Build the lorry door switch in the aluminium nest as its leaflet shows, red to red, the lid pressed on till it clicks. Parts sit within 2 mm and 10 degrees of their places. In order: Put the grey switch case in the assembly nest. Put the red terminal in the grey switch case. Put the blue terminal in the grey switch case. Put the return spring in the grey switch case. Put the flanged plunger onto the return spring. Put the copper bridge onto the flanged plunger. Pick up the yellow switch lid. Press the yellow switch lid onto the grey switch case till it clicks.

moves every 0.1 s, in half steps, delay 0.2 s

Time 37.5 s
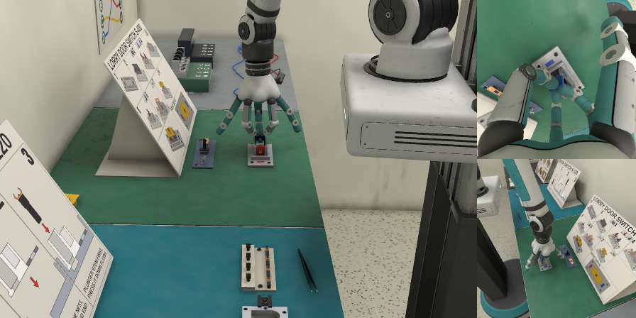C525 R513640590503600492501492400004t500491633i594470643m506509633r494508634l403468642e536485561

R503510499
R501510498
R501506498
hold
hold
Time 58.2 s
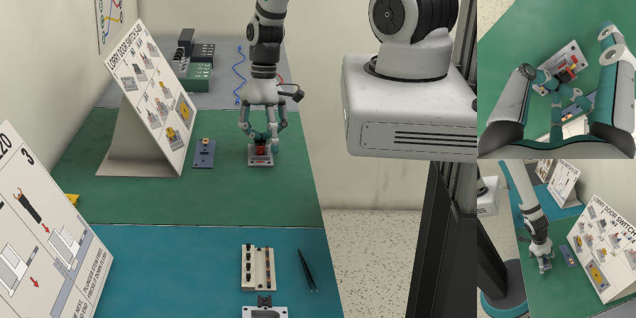C525 R513641585498599486400498501004t500491632i589471645m506508632r494508633l411471645e538485562

R501500491519500500500
R500500496512500500500
hold
Rm497498498
hold
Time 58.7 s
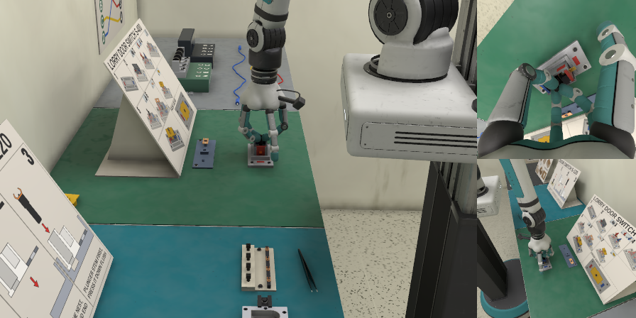C525 R514641584498600500400498501004t500491632i589471645m506508632r494508633l411471645e536483558

Rt500504497r503497498
Rt500501499m499499499r501499499
Rt500499500m501500500r500500499
Rr499500500
Rt500499500m501501500r499501500
hold
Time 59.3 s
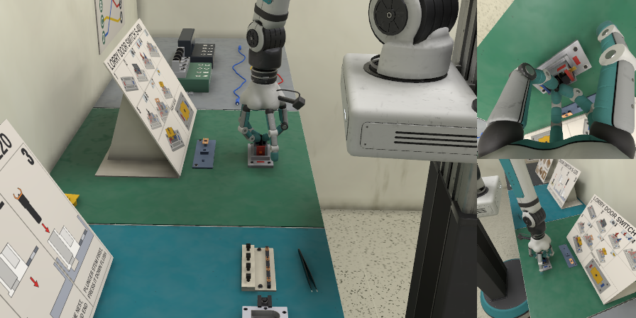C525 R514641584498600500400498501005t500490633i589471645m506509632r493509633l411471645e536483558

Rt500497500m502503500r498503500
Rt500493500i508498496m503505500r497505500l492497496
Rt500494500i513496492r498504500l487496492
R501498498t500497500i513496492m501502500l484495489
Ri512496492l486495489
